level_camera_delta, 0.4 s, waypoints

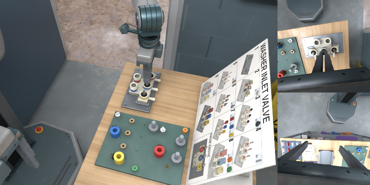R -256 538 173, 0 100 0, 36 0 93, 128. L 34 703 639, 1 100 0, 26 0 97, 7. Camera 776, 0 78 63, 100 0 0

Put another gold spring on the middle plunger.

R500500500500500500500 L500506500499500501499
